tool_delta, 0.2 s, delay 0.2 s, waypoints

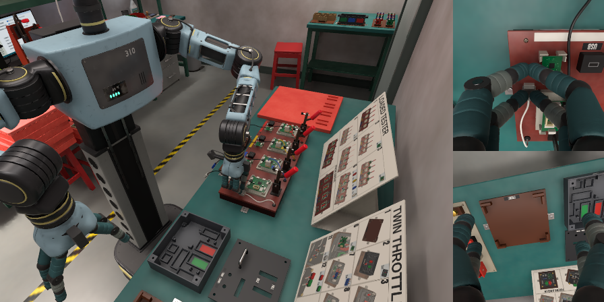R -276 450 249, 0 100 0, 59 0 81, 112, tips 19 -66 131, 19 66 131, -19 66 131, -19 -66 131. L -2 646 594, 0 100 0, 46 0 89, 0, tips 19 6 130, 19 -6 130, -19 -7 131, -19 9 131. Base. Camera 707, -3 64 77, 100 5 0

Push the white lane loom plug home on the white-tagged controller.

R500500500500500500500 L493493490503507472500t500501500i500500499m500505498r500496498 B500500500
